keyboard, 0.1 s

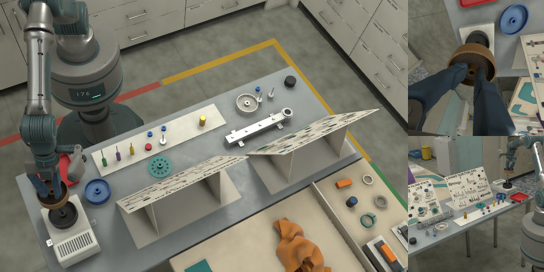R -339 1204 477, 2 94 -35, 100 0 7, 19. Base. Camera 1444, 8 86 50, 100 -9 0

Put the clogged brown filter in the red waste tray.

> a6 f6 w22 e1 x19
